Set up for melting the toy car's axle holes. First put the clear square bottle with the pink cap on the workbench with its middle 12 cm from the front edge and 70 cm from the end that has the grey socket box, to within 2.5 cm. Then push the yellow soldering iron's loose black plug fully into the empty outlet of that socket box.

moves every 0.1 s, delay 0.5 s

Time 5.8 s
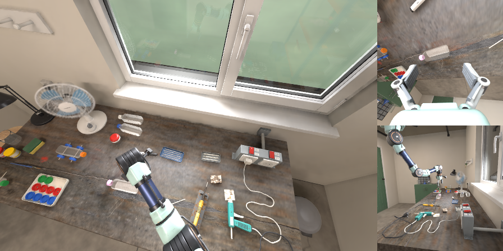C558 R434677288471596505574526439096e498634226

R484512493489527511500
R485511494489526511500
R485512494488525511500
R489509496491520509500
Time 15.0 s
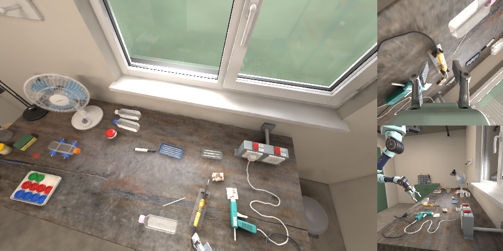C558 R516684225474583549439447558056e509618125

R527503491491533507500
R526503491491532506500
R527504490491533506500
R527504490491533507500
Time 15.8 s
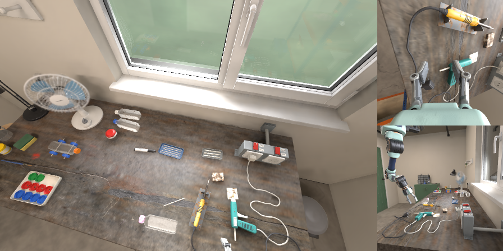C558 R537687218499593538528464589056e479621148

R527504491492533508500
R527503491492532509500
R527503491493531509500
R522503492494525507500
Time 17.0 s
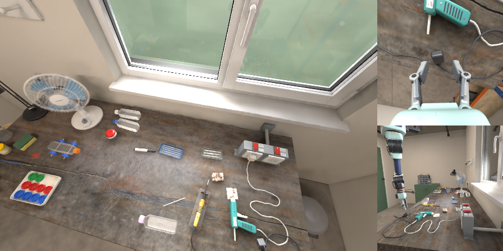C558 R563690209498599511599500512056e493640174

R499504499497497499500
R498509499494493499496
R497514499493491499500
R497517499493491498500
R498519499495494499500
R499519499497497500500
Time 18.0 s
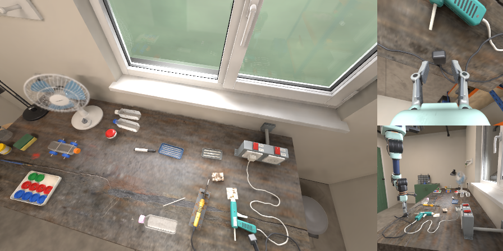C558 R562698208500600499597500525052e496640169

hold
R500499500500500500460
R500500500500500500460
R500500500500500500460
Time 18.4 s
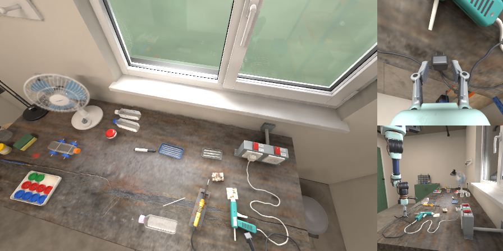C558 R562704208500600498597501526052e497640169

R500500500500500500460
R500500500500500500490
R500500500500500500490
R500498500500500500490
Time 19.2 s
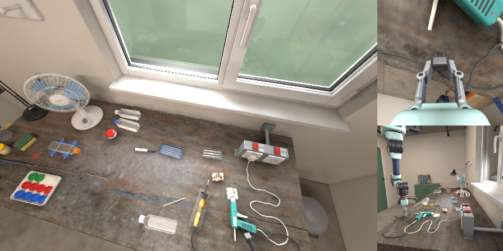C558 R562704208500600499597500526035e497640169

R500487500
hold
hold
hold
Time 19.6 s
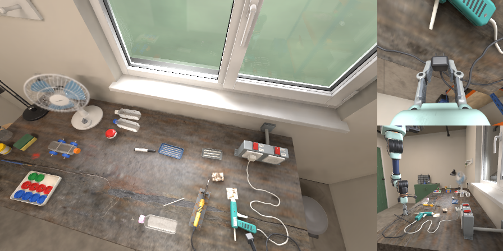C558 R562697208500600499597500526034e496640169

R510495506503500500500
R521491513507500501500
R532488524512501502500
R537487531514502502500
R540489537516503501500
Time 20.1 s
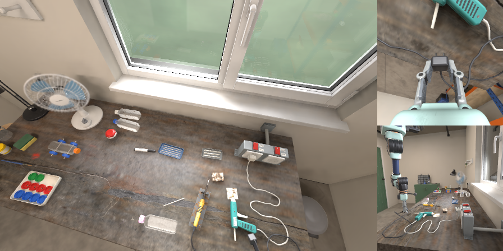C558 R562694208500600499597501526034e497640169

R538492542518504501500
R534495545519506500500
R531498549519507500500
R527501550519508500500
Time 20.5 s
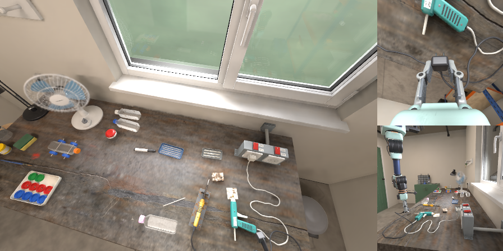C558 R571690216498599511597499525034e506645178

R525503550519508499500
R523505550518509499500
R521506552518509499500
R520506553517510500500
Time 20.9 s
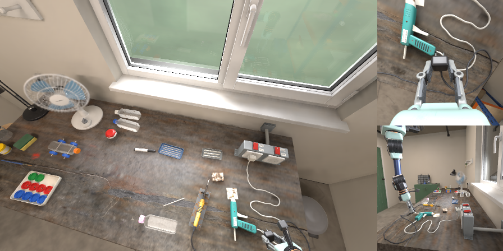C558 R587687234498593536598496517034e520647185

R518507552517510500500
R517507552516510501500
R517508553515510501500
R517507552514510502500
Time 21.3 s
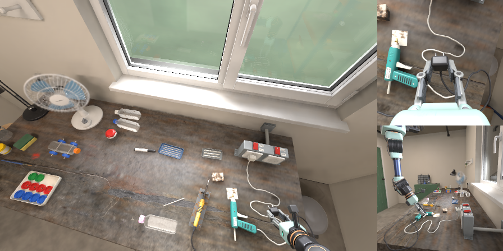C558 R598689256503581558600493504034e529648189

R516506549512509502500
R512504540508506501500
R508501529504504501500
R503501515
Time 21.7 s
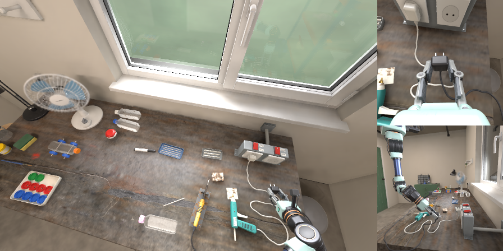C558 R606692279511566574599496489034e537647194

hold
hold
hold
hold
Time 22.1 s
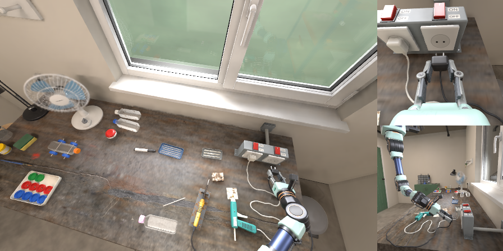C558 R612694298517555582598501479034e545645203

hold
hold
R501500504
R502500507
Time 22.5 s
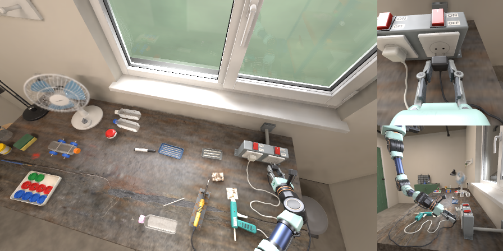C558 R612694300518555582597502478034e546645204

R502499508
R501500506
R501500506
R502500507
R502500508
R502500509
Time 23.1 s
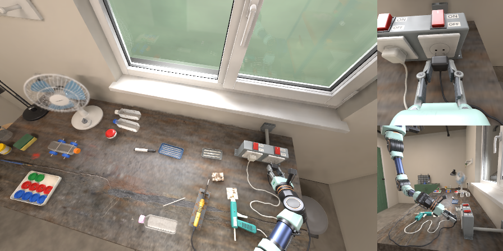C558 R613694302518555582597501478034e547644205

R502499511
R503499513
R503498513500500501500
R504497516
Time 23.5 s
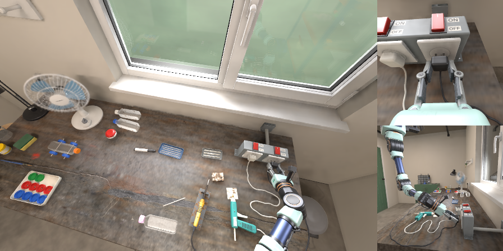C558 R614694305518554582597501478034e549643207

R504496518
R505495519
hold
R504495514
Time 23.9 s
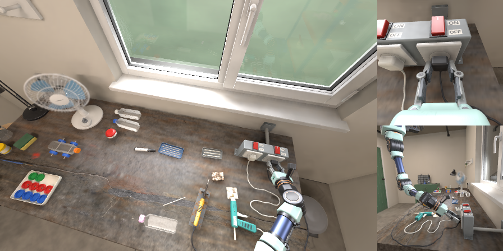C558 R614694307518555582597501478035e550642209

R503496510
R501497506
R501498503
R500499501
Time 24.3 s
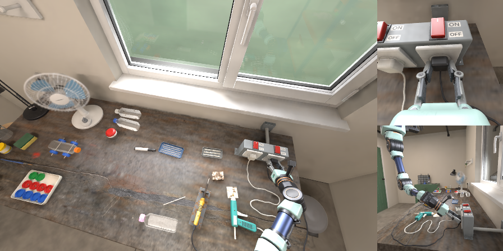C558 R614694309518556581597501478035e551642211

hold
R500499501
hold
hold
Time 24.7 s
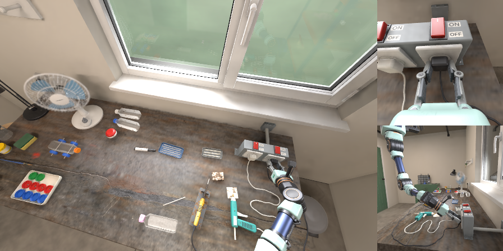C558 R614694308518556581597501478034e551642210

R500499501501500500523
hold
hold
hold
hold
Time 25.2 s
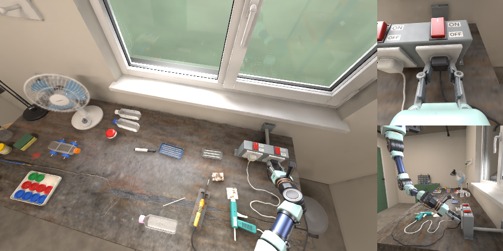C558 R614694308518556581597501478034e550642210

hold
R499499495
R497496488
R495490479500500500506
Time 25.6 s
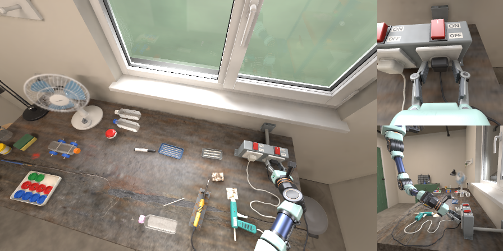C558 R614694308518555581597502477058e550642210

R494481473
R493475471500500500512
R494470474
R495471480501500500508
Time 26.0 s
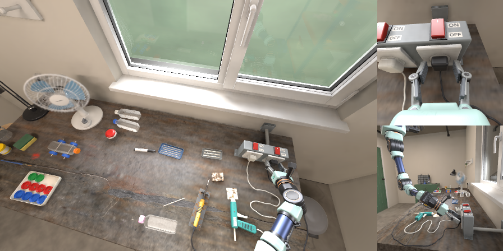C558 R614693306518555581597502478058e549643208

R497478486
R498487492
R499494497
R500498500
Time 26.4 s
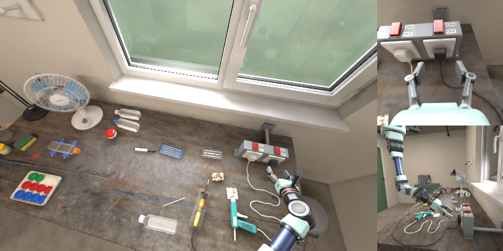C558 R611683294518555581597501477072e541646199

hold
hold
hold
hold
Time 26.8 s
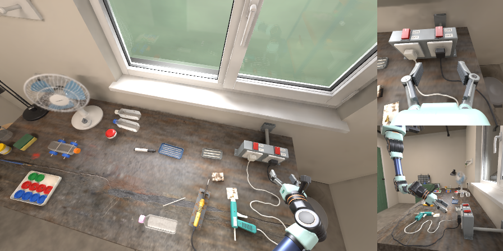C558 R610676290518555582597502477077e538647196

hold
hold
hold
hold
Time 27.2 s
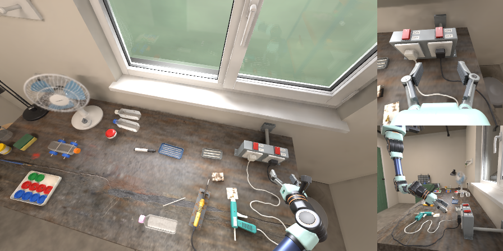C558 R610676290518555582597502477077e538647196

hold
hold
hold
hold
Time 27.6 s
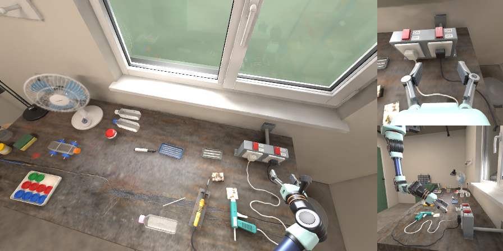C558 R610676290518555582597502477077e538647196

done
